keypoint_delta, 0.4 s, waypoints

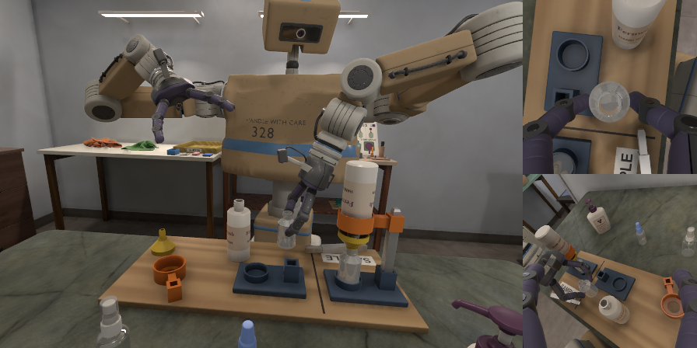R -128 16 503, 57 50 -66, -82 41 -40, 126, tips 0 -74 146, 0 74 147. L 62 220 490, -40 92 -3, -7 0 100, 34, tips 0 25 146, 0 -25 146. Base. Camera 325, 1 23 97, 100 -3 0

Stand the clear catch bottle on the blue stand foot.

R499500500501500500501500500 L447502459495499462510499495t500490497i500514496
